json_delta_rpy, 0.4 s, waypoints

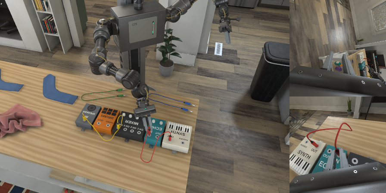R 820 -261 92, 76 -8 -64, -11 -99 0, 12. L 484 468 251, 75 -19 -64, 30 -76 58, 28. Base. Camera 1459 -566 1058, -64 28 -71, 40 92 0

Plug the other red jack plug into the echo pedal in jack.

{"right": {"position": {"x": -0.4, "y": 0.5, "z": -23.7}, "rotation": {"roll": 0.0, "pitch": 0.5, "yaw": 0.2}, "grip": 0.00}, "left": {"position": {"x": 0.8, "y": -0.3, "z": -0.4}}}
